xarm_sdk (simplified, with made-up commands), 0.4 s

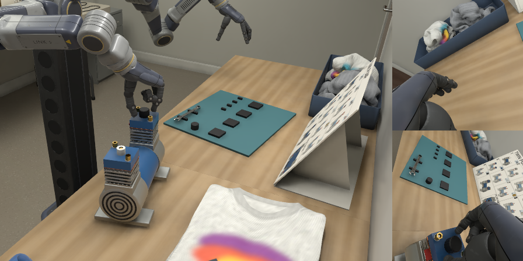R 407 -313 993, 0 0 -100, 50 86 0, 24, tips 15 20 124, 15 73 126, 7 44 72, -10 40 63, -21 40 57. L 374 447 975, 0 0 -100, -97 -26 0, 96, tips 15 12 123, 21 -106 124, 4 -106 125, -13 -107 122, -28 -104 102. Base. Camera 858 -1070 1425, -33 81 -49, 91 40 5
right.set_servo_cartesian([406.6, -312.7, 993.2, -179.8, 0.0, 149.7])
right.set_gripper_position(208)
right.move_thumb(15.3, 20.2, 124.5)
right.move_index(15.0, 73.5, 125.7)
right.move_middle(6.7, 44.0, 72.0)
right.move_ring(-9.8, 40.3, 63.3)
right.move_little(-21.5, 40.0, 56.8)
left.set_servo_cartesian([374.0, 447.0, 974.7, -179.9, 0.0, -75.0])
left.set_gripper_position(850)
left.move_thumb(15.1, 12.0, 123.1)
left.move_index(21.1, -105.7, 124.2)
left.move_middle(4.0, -106.2, 125.3)
left.move_ring(-12.5, -106.9, 121.5)
left.move_little(-28.1, -104.4, 102.2)
base.move(0.0, 0.0, 0.0)

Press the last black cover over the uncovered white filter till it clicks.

right.set_servo_cartesian([410.1, -266.4, 1030.2, -179.8, -0.1, 150.2])
right.set_gripper_position(209)
right.move_thumb(15.3, 20.3, 124.5)
right.move_index(15.0, 73.9, 125.7)
right.move_middle(5.7, 43.6, 74.2)
right.move_ring(-9.7, 39.9, 65.7)
right.move_little(-21.6, 39.7, 59.1)
left.set_servo_cartesian([373.9, 446.9, 974.7, -179.9, -0.1, -75.0])
base.move(0.0, 0.1, 0.0)
